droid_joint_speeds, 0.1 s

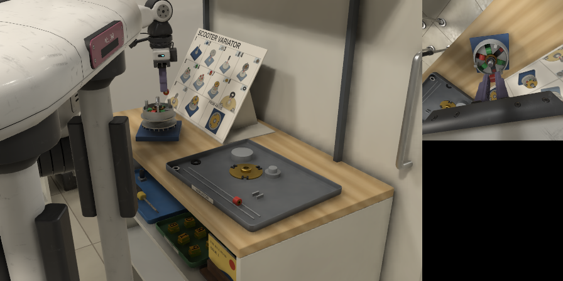R joints -30 104 79 84 76 102 23, 777 -131 153, 0 -1 -100, 98 18 0, 13. Torso joints 563. Base. Camera -541 -380 558, 91 8 -40, 8 -100 -1

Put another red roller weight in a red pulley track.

[-0.03, -0.08, 0.07, 0.11, 0.07, -0.10, -0.04, 0.94, 0.000, 0.000, 0.000, 0.00]
